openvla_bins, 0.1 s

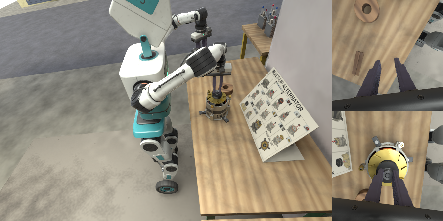R 296 -117 1035, 16 69 71, -97 -1 23, 21. L 241 -375 1211, 16 68 71, -82 49 -28, 33. Base. Camera 887, -16 -69 -71

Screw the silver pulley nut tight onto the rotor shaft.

128 128 128 128 128 128 64 128 128 128 128 128 128 66 128 128 128
